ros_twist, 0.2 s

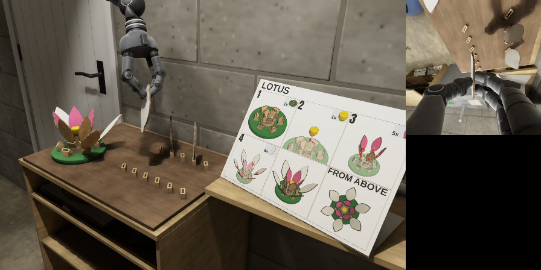R 138 -1058 268, -49 -8 -87, 34 -94 -11, 0, tips 0 -11 175, 15 10 177, -15 9 177. Base. Camera -790 -1011 511, 90 -21 -38, -22 -98 1

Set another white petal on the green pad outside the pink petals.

twist: {linear: {x: 0.253, y: 0.120, z: 0.013}, angular: {x: 0.24, y: 0.14, z: 0.67}}
gripper: {position: 0.000}
thumb: {thumb_x: 0.000, thumb_y: 0.000, thumb_z: 0.000}
index: {index_x: 0.000, index_y: 0.000, index_z: 0.000}
middle: {middle_x: 0.000, middle_y: 0.000, middle_z: 0.000}
cmd_vel: {linear: {x: 0.000, y: 0.000}, angular: {z: 0.00}}
